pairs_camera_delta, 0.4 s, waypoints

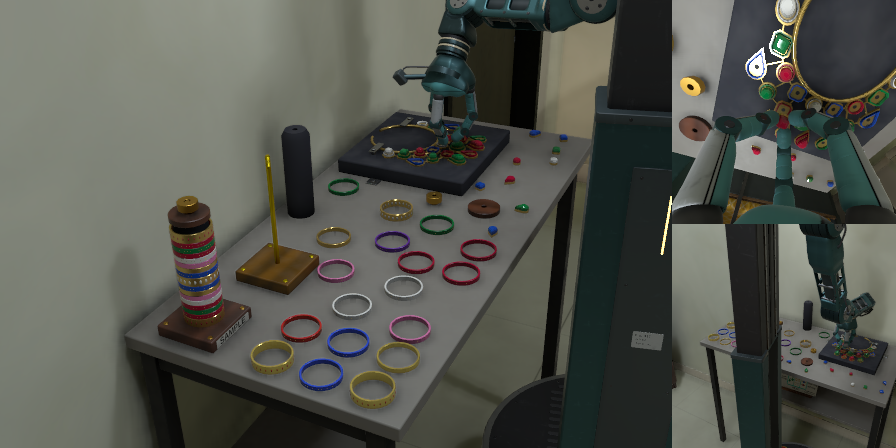R 217 -173 1635, 5 87 49, 55 -44 71, 14, tips 0 -16 152, 13 8 152, -13 7 152. Base. Camera 739, -5 -87 -49

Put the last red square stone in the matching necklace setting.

position x=+2 y=+19 z=+12 rotation rx=+0.0 ry=-0.4 rz=-0.3 grip=-13 thumb thumb_x=+0 thumb_y=+6 thumb_z=-2 index index_x=-7 index_y=-5 index_z=-4 middle middle_x=+8 middle_y=-4 middle_z=-4 | base forward=+0 left=+0 turn_left=+0.0
